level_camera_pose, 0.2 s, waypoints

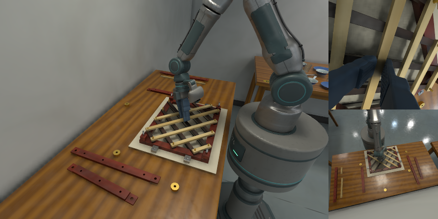R 113 518 696, 16 92 -36, 37 -39 -84, 13. Base. Camera 576, 1 56 83, 100 -2 0
R528629424516592464537461416013 B500500500

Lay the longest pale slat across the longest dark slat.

R528631424516592465537461416009
